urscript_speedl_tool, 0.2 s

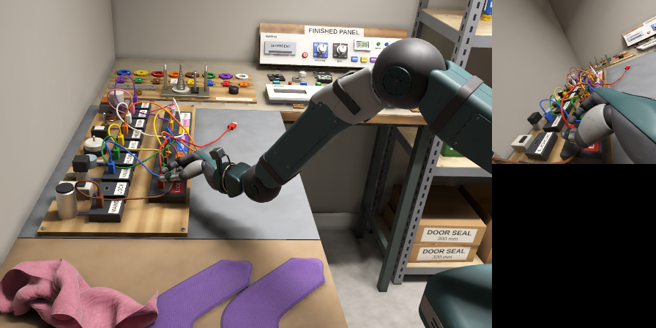R -143 541 893, -94 34 -3, -4 -1 100, 5, tips 16 32 124, 16 61 125, 7 43 72. Base. Camera 608, 3 49 87, 100 -6 0

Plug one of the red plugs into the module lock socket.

speedl(in_tool([0.003, 0.000, -0.001, 0.00, 0.00, 0.00]), a=5)
rq_move(220)
set_thumb([0.001, -0.008, 0.000])
set_index([0.000, 0.005, -0.001])
set_middle([0.000, 0.000, 0.006])
set_base([0.000, 0.000, 0.00])
